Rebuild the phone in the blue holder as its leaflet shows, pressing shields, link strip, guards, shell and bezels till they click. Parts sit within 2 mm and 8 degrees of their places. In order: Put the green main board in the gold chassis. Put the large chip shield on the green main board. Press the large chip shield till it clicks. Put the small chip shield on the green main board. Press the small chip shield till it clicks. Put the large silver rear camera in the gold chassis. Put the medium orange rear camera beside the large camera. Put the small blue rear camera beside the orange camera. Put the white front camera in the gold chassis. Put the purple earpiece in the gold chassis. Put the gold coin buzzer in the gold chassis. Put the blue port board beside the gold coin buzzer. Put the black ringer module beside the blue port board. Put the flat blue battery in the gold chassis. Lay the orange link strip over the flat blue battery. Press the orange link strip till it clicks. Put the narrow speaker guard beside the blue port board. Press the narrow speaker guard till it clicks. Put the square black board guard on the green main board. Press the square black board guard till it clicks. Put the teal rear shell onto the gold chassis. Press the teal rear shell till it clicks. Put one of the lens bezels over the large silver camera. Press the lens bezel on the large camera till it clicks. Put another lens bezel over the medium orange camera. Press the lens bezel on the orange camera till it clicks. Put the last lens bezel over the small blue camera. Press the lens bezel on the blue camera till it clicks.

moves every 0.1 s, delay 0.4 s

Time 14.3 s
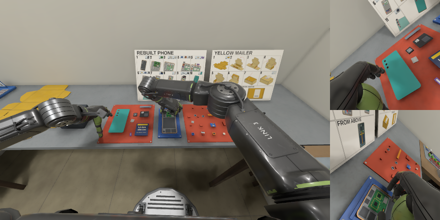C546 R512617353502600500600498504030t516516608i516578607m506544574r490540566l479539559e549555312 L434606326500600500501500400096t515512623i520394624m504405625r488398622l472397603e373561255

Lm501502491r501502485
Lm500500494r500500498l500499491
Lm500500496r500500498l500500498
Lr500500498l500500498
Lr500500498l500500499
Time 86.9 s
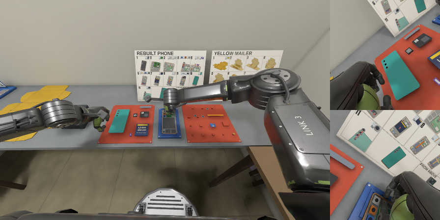C546 R508620362501600502504498600005t517532606i518560608m506544571r490541563l478540557e575545310 L435608326500600500501500400013t517473607i517433608m506457574r490460566l479461560e373549256

R501493499r500499501l501499501
hold
hold
hold
R514495494t500498500i499502500e512492496 L514503497t500495500i500505500
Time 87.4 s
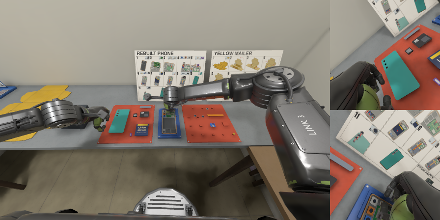C546 R508617362501600502504498600004t517533606i518561608m507544574r491540566l479539559e575543310 L435608326500600500501500400013t517473607i517433608m506457574r490460566l479461560e373549256

R529492487 L529507494501500500500
R545492481i500502500 L545511491i500505500
R555495476499499501500 L553513490501500501500t500501499i500501499
R559494475 L548513491501500500500t500499498i500503498m500500499r500499498l500500499
R559493474499499500500 L535509493501500500500t500502500i500501500m500500501r500500499l500499500
R558491474499498499500 L518505495501500500500t500499499i500504499m500500499r500500498l500500499
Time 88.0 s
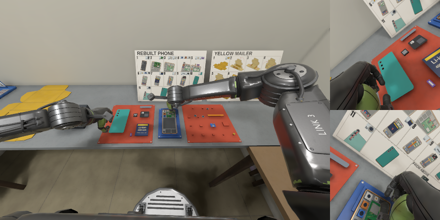C546 R516616358501600503504497600007t517531606i518562608m507544574r491540566l479539559e586540306 L443610325500600500501500400007t517469607i518437608m506457574r490460566l479461560e378547267

R558491473e550497454 L506501497t500499501i500500501m500500501r500500501l500500501
R558491473499499500500e547500448 Lt500498500i500502500m500499500r500500501l500501500
R557492474e544506443 Lt500499501i500498501m500500501l500500501
R558492475499499500500e541518437 Li500499500
R556492476499499500500e534524435
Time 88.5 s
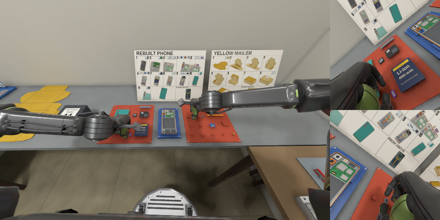C546 R547612345500600501502499600008t517531606i518563608m506544574r491540566l479539559e615537286 L460615321499600502501502400005t517469605i518440607m506457574r490460565l479461559e387547284

R547493480499499500500
R535495484
R518496491 L499499500
R505498497
hold
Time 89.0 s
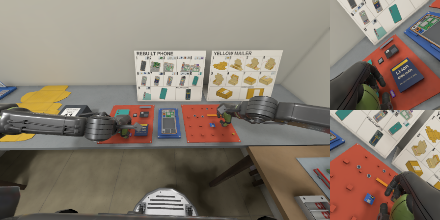C546 R577608332499600500500500600008t517531606i518563608m506544574r491540566l479539559e635546254 L460615322499600502501502400005t517468606i518439608m507457574r490460566l479461560e387547285

hold
R500499500
hold
L499499499
hold
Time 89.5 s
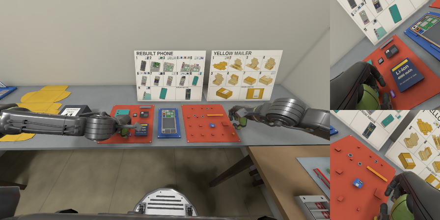C546 R584607329500600500499500600008t517531606i518563608m506544574r491540566l479539559e637548248 L460615322499600502501502400005t517468606i518439608m507457574r490460566l479461560e387547285

hold
L499499500
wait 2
L499503499t500495500i500505500
L499506499
L499508499
L499508499i500505500
L499507500i500505500
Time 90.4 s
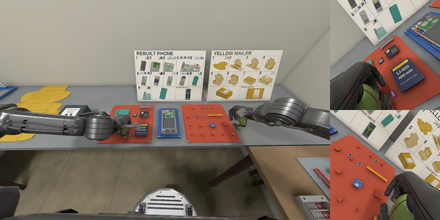C546 R584607329500600500500500600008t517531606i518563608m506544574r491540566l479539559e636548248 L460615322499600502501502400004t517467606i518439608m507457574r490460566l479461560e387548285

L500507500t500504500i501505500
L500508499t500501499i500501499l500500499
L500507499t501497498i501503498m500500498r500500498l500500498
L499506500m500500497r500500497l501500497
L499506500t500497501i500501501m499500500r499500500l500500501
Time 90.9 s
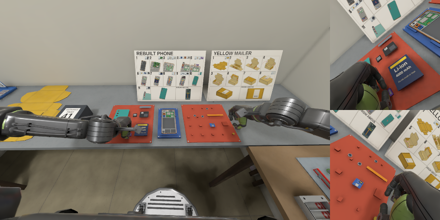C546 R584607329500600500500500600008t517531606i518563608m506544574r491540566l479539559e636548248 L460620322499600502501502400000t517462606i519446608m507457574r490460566l479461560e387550285

Lt500497501m500500502r500500502
L500501499500499499500t500497501r500500502l500500502
L500500500500495500500t500496500
L500501500500491500500t500499499i500502499m500499500
L501501501500489500500t501497498i501505498m500500497r500500497l501500497
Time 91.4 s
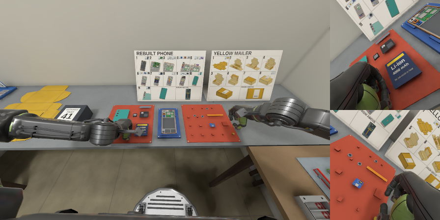C546 R584607329500600500500500600008t517531606i518563608m506544574r491540566l479539559e636548248 L460624322500600502501502400000t518461606i520449607m506457573r490460565l479461559e387552286

L501501501500488500500t501497498e513499514
L501500500500487500500m500500497r500500497
L501500500500488500500m500500497r500500497l500500497
L501500501500488500500m500500497r500500497
L501500501500489500500m500500497r500500497
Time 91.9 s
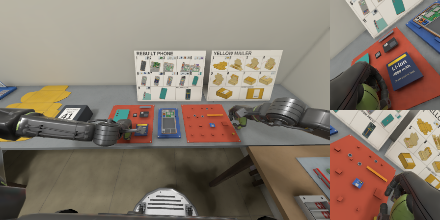C546 R584607329500600500500500600008t517531606i518563608m506544574r491540566l479539559e636548248 L460624323500600502514502401000t518460606i520449607m507457573r490460565l479461558e391553290

L500500500499493500500m500500497r500499497l501499498
Lm500500497
Lm500500497l500499498
Lm500499498r499499499
Ll500499499
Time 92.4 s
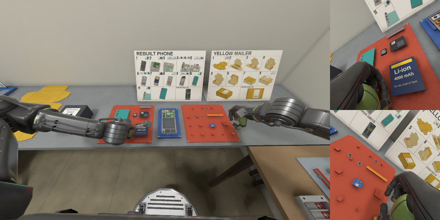C546 R584608329500600500500500600008t517531606i518563608m506544574r491540566l479539559e636548248 L461624323500600502534502406000t518460606i520450608m507457568r490460560l479461555e396554295

L499495499t500499499i500500499m500500502r500500501l500500501
L499488499t500504500i499493500m500500506r500501504l500500503
L500481500t500507501i499489500l501502504
L500479499t500507501i498491500m499500506l500501505
L500486499m499500505r500500502l500501504
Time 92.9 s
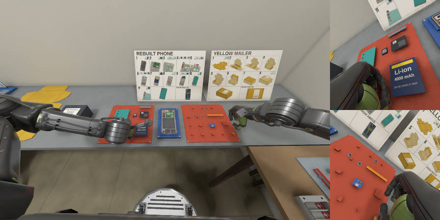C546 R584608329500600500500500600008t517531606i518563608m506544574r491540566l479539559e636548248 L461623323499600501535501406000t518460606i520450608m507456565r490459558l479459552e396554295

L499495499r500500502
Lr500500502
Lr500500502l501500501
Lr500500502
L498498498
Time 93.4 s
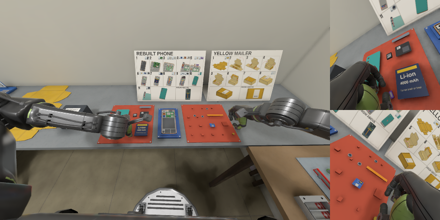C546 R584607329500600500500500600008t517531606i518563608m506544574r491540566l479539559e636548248 L461616323499600501535501406005t517467607i518439608m506456573r490460563l478461558e395550294

L497498497t500500499
L498498498501500500500
hold
hold
L499503499t500495500i501505500
L499506499
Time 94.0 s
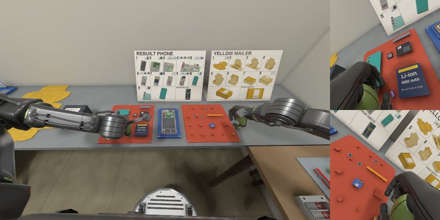C546 R584607329500600500500500600008t517531606i518563608m506544574r491540566l479539559e636548248 L460615323499600502535502406005t517468606i518438608m506456574r490460566l479461560e395550294

L499507499
L499507499i500505500e504500502
L499508498i500505500e503500502
L499507499499500501500t500499500i500505500e502504502
L499507499t500498500e502505502
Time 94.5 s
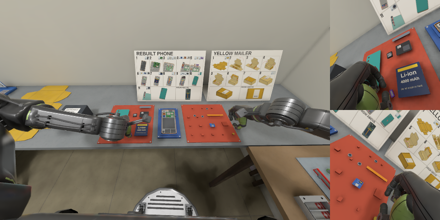C546 R584608329500600500500500600008t517531606i518563608m506544574r491540566l479539559e636548248 L460618322499600502535502406000t518464606i519443608m506456574r490460566l479461560e395551294

L499507499500500500500t500497500
L500507499t500496500
L500506499t500496500
L500503499t500500499i500502499
L499501499t501499499i501503499m500500498r500500498l500500498
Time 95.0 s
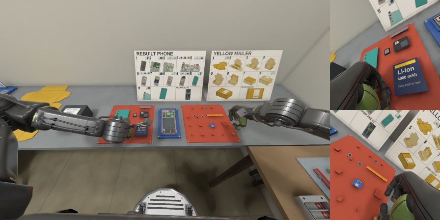C546 R584608329500600500500500600008t517531606i518563608m506544574r491540566l479539559e636548248 L460622322498600501535502406000t518461606i519447608m506456574r490460566l479461560e396553295

L500501500t501497498i501505498m500500497r500500497
L501501502l501500497
L502500502m500500497r500500497
L502500502m500500497r500500497l501499497
Lm500500497
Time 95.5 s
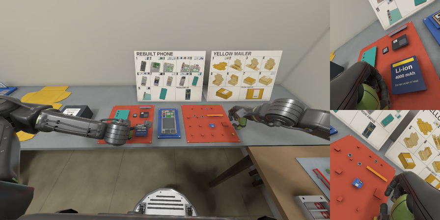C546 R584608329500600500500500600008t517531606i518563608m506544574r491540566l479539559e636548249 L460624322499600502535502406000t518460606i520449607m506456573r490460564l479461558e396554295

L500500500m500500497r500500497l500500498
Lm500500497r500499498l500500498
Lm500500497r500499498
L500499499
L500494499t500499499i500500499m500500501r500500501l500500501
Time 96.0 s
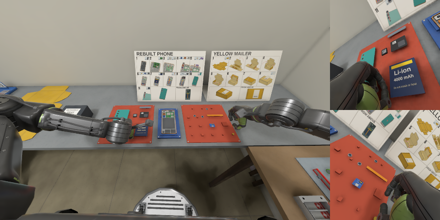C546 R584608329500600500500500600008t517531606i518563608m506544574r491540566l479539559e636548249 L461624323499600501535502407000t518460606i520449607m506456568r490460560l479460555e397554296

L500488500t500504500i499494500m500499504r500500504
L499482500t500508501i499490500m500500504l500501505
L499479499i499491501r500500503
L499485499t500504500m500500502r500500502
Lm500500502r500500502l501500502
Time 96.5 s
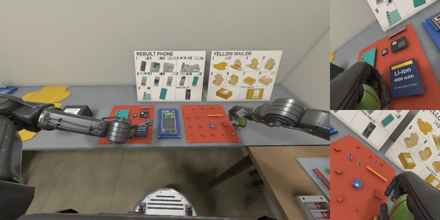C546 R584608329500600500500500600008t517531606i518563608m506544574r491540566l479539559e636548248 L462622323499600501535502406000t518461606i519448607m506456567r490460560l478460554e397553296

Lm500500502r500500502
Lm500500502r500500502l500500501
Lm500500502
L498499497m500500502
L497498496m500500502
L497498496
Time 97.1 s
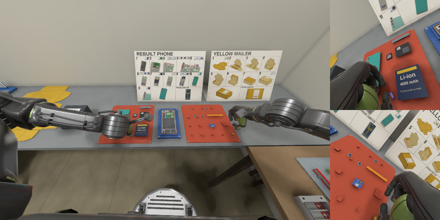C546 R584608329500600500500500600008t517531606i518563608m506544574r491540566l479539559e636548248 L461616323499600501535502407004t518467606i518439608m506456572r490460565l479461559e396551295

Lr500500501
hold
hold
L500502500t500495500i500506499
L500506500e502500502
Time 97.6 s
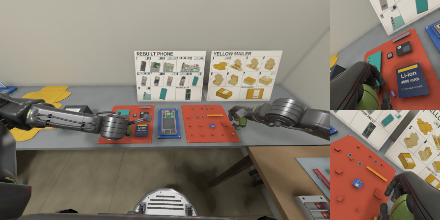C546 R584608329500600500500500600008t517531606i518563608m506544574r491540566l479539559e636548248 L461616322499600501535502406004t518467606i518439608m506456574r490460566l478461560e395551294

L499508499500500499500
L499507499i501505500
L499507499
L500507499t500504500i501505500
L500508499t500501499i500502499r500500499
L500507499t500498500i500502500r499500500
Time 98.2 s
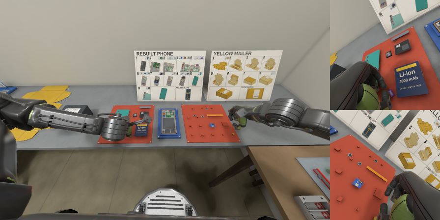C546 R584608329500600500500500600008t517531606i518563608m506544574r491540566l479539559e636548248 L461619322499600501535502407000t518462606i519444608m506456574r490460566l478461560e395551294

L499507499
L499506499t500496501
Lt500496501
L499501499t500495500
L497501500t500499499i500503499r500500499
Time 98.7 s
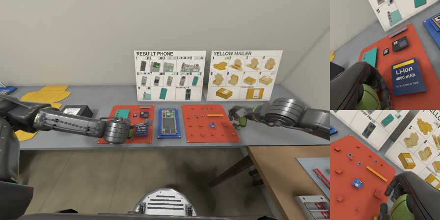C546 R584608329500600500500500600008t517531606i518563608m506544574r491540566l479539559e636548248 L461624322499600501535501406000t518462606i519449608m506456574r490460566l478461560e396554295

L495501500t501497497i501505497m500500497r500500497l501499498
L493501499
L493501499m500500497r500500497l501499497
L493500499m500500497r500500497
L493500499i500503499m500500497l500500498
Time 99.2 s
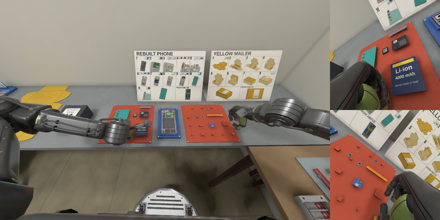C546 R584608329500600500500500600008t517531606i518563608m506544574r491540566l479539559e636548249 L460624323499600502535502406000t517460606i519449608m506456573r490460565l478461559e395554294

L493500499m500500497r500500497l500500498
L493500499m500500497l500500498
Lm500500497r500499497l501499498
Lm500500497l501499498
Lm500499498l500499498
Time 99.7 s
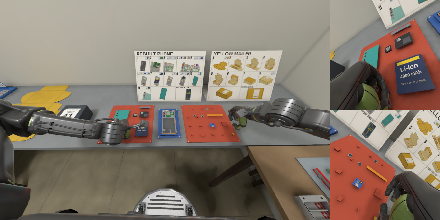C546 R584608329500600500500500600008t517531606i518563608m506544574r491540566l479539559e636548248 L457624322499600502535502407000t518460606i519450607m506456568r490460561l479460555e392554291

Lr500499499
L499499499
L499494499t500499499i500499499m500500502r500500501l501500501
L499488499t500504500i499493500r500500504l501501504
L500482500t500507501i499489501m500500506r500501504l501502506e500488499
L500479500i499491501m500501504r500503504e498486498
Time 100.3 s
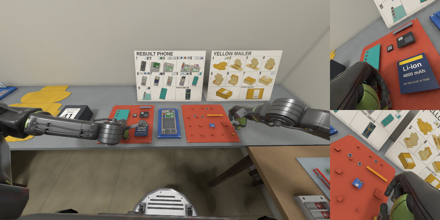C546 R584608329500600500500500600008t517531606i518563608m506544574r491540566l479539559e636548248 L456624322499600501535502407000t518460606i519450607m506455565r490458558l478459552e391554290

L500486499m500500503r500502504l500501504
Lm500500502l500500502
L499499499m500501504
Lm500500502r500499501
Lm500500502r500499501
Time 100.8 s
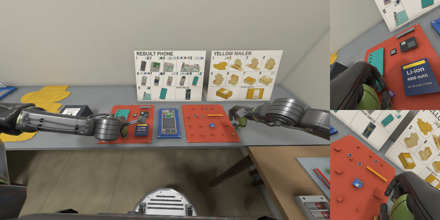C546 R584607329500600500500500600008t517531606i518563608m506544574r491540566l479539559e636548248 L456616322500600502535502407004t518467607i518439608m506456570r490460563l479461558e391549289

Lm500500501
L500499500501504500500t500501500i500499500
L500499500501511500500
L500499500500520500500
L499499500500527500500
L499499500500532500500
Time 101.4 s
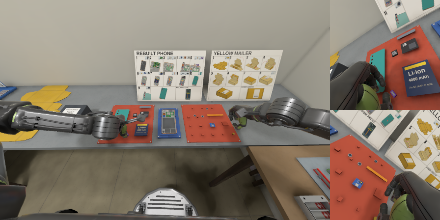C546 R584607329500600500500500600008t517531606i518563608m506544574r491540566l479539559e636548248 L456616322499600502535502406005t518468607i518438608m506456573r490460566l479461560e390549289

L500499499500533500500e481497469
L500499500500534499500
L500500500500534499500
L500500500500533500500
L501500500500533500500
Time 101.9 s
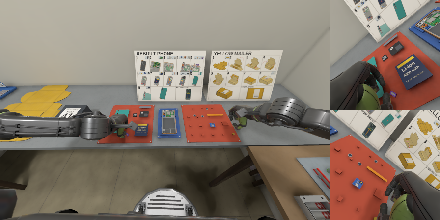C546 R584607329500600500500500600008t517531606i518563608m506544574r491540566l479539559e637548248 L456616323500600502490502400006t518468607i518438608m506457574r490460566l479461560e380549275

L501499500500531499500
L500499501500525499500
L500499501501516500500e502494502
hold
L500499499500502500500
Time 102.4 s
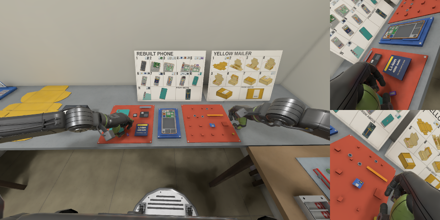C546 R584608329500600500500500600008t517531606i518563608m506544574r491540566l479539559e637548249 L457616323501600501435501424006t518468607i518438608m506457574r490460566l479461560e376548267

hold
hold
hold
L500508499
L500516499
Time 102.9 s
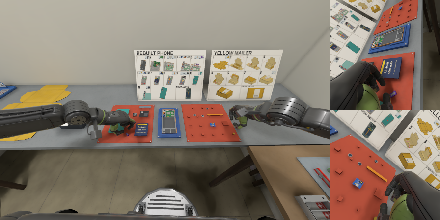C546 R584607329500600500499500600008t517531606i518563608m506544574r491540566l479539559e636548248 L457615323502600501421502439006t518468607i518438608m506457574r490460566l479461560e376546267

L500517499500499500500
L500513499
L500508499e500508501
L499505499e499508499
hold
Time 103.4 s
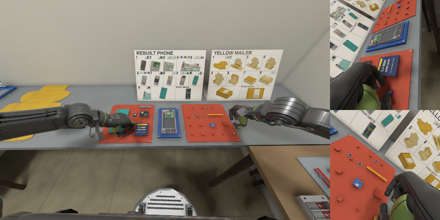C546 R584607329500600500500500600008t517531606i518563608m506544574r491540566l479539559e637548248 L457620323502600501421502438006t518468607i518438608m506457574r490460566l479461560e377547268

L500500500
hold
hold
Lt500495500i500505500
hold
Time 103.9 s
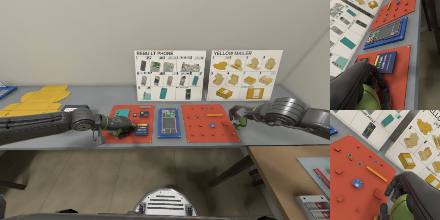C546 R584607329500600500500500600008t517531606i518563608m506544574r491540566l479539559e637548248 L457624323502600501422502438006t517468607i518438608m506457574r490460566l479461560e377550269

Li500505500
Li501505500
Li501505500
Lt500502500i500501500
Lt500500498i500502498m500500499r500500499l500500499
Li500501498m500500497r500500497l500500498
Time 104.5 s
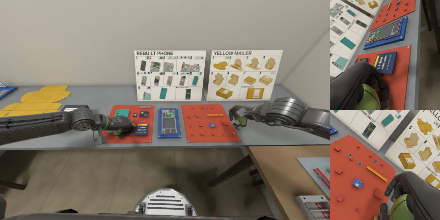C546 R584607329500600500500500600008t517531606i518563608m506544574r491540566l479539559e637548248 L457624323502600501422502438000t518464607i518442608m507457574r490460566l479461560e377550269

Lt500498499i500503499l500500497
Lm500500497r500500497
Lm500500497r500499498l501499498
Lr500499498
Ll500499499
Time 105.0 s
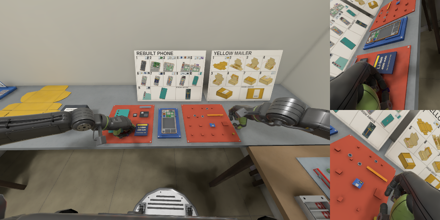C546 R584607329500600500500500600008t517531606i518563608m506544574r491540566l479539559e637548248 L457624323502600501422502438000t517465606i519445607m507456572r490460564l479461558e377550269

L499496499l500500499
L499492499
L500489500
L502487501
L512485508500495500500
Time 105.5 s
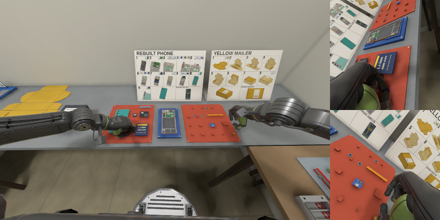C546 R584607329500600500500500600008t517531606i518563608m506544574r491540566l479539559e637548248 L457623323502600501422502438000t517465606i519445608m507456569r490459561l479460555e377550268

L524485516500488501500
L536489525500482501500
L545494532500477500500
L550497535501475499500
L551498535501474499500e555502554
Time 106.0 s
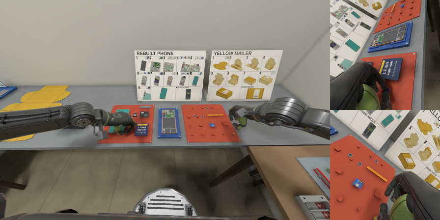C546 R584607329500600500500500600008t517531606i518563608m506544574r491540566l479539559e637548249 L462617327501600501427502432000t517465607i519446608m507456569r490459561l479460555e380548274

L550499535501474500500e561502549
L549499534501474500500e566504542
L550500534501474500500e570505535
L548502533500475500500e571508527
L539507527500479500500e560509517
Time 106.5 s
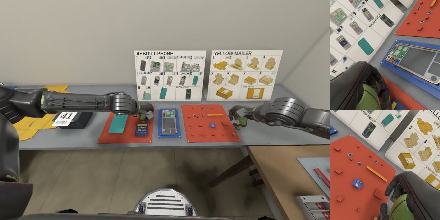C546 R584607329500600500500500600008t517531606i518563608m506544574r491540566l479539559e636548248 L487615345500600501463501407000t517465607i519446608m507456569r490459561l479460555e405548302

L528510520501485500500
L514508510501492500500
hold
hold
hold
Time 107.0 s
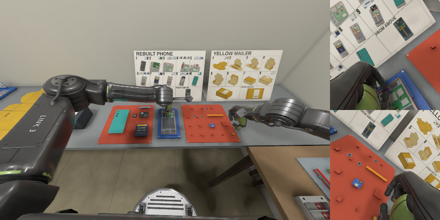C546 R584608328500600499500501600008t517531606i518563608m506544574r491540566l479539559e636548248 L510618360499600502503502400000t517465607i519446608m507456569r490459561l479460555e438552314

L500499500500500500500
L500499500
L499501499
R499499499 L499504499500499499500
L499504499
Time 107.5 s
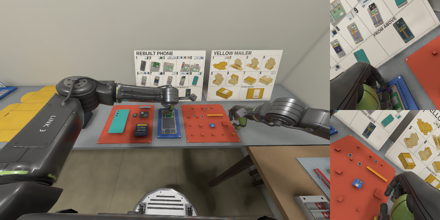C546 R584607329500600500499500600008t517531606i518563608m506544574r491540566l479539559e636548248 L511619362499600502505502400000t517465607i519446608m507456569r490459561l479460555e440553315

hold
hold
hold
L499500499
hold
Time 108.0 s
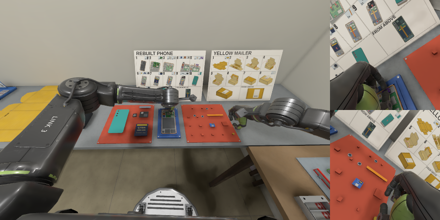C546 R584607329500600500500500600008t517531606i518563608m506544574r491540566l479539559e636548248 L511621361500600502506502400000t517465607i519446608m507456569r490459561l479460555e440554315

L499500499500501500500
hold
hold
hold
hold
Lt500499500i500501500
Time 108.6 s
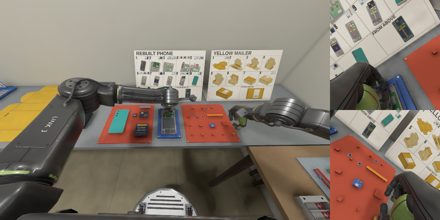C546 R584607329500600500500500600008t517531606i518563608m506544574r491540566l479539559e636548248 L511621362500600502505502400000t517465607i519446608m507456569r490459561l479460555e440554315

Lt500501500i500499500
Lt500504500i500496500
Lt500505501
Lt500501500
L499498499i499498501
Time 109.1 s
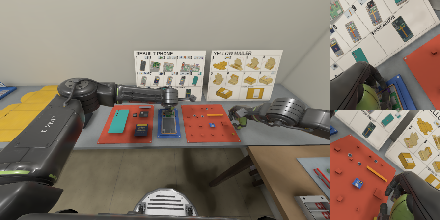C546 R584607329500600500500500600008t517531606i518563608m506544574r491540566l479539559e636548248 L511621361500600502505502400000t517466607i519446608m507456569r490459561l479460555e440554315

L499497499i499498501
L499495500
L499492500i499497500m500500502r500500502l500500502
L499490499i500498500
Lm500500502
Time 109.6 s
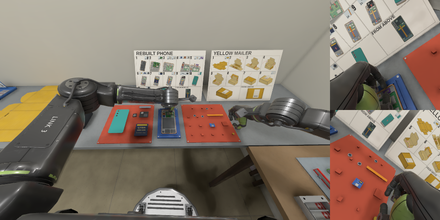C546 R584607329500600500500500600008t517531606i518563608m506544574r491540566l479539559e636548248 L511621361500600502505502400003t517468607i518442608m507456569r490459561l479460555e440554315

L500497499m500500502r500500502l500500502
Lm500500502r500500502
Lm500500502r500500502
R499499499500501500500 L497498498t500505500i499494500m500500502r500500502l500500501
R501501497501507500500 L485494493t500509500i499491499m500500502
